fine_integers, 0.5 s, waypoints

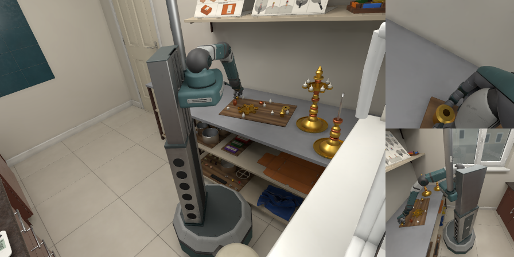R 207 676 27, -25 19 -95, 60 80 0, 14, tips 15 26 124, 15 67 126, 6 43 74. Base. Camera 244 -1036 865, -21 82 -53, 98 15 -15
20666,67613,2731,-8980,-26959,-1439,1449,1499,2554,12438,1541,6672,12573,621,4333,7443,0,0,0

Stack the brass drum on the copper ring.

20661,67593,2710,-8986,-26961,-1434,0,1604,3690,12160,1642,5844,12258,629,4345,6871,8,0,-4
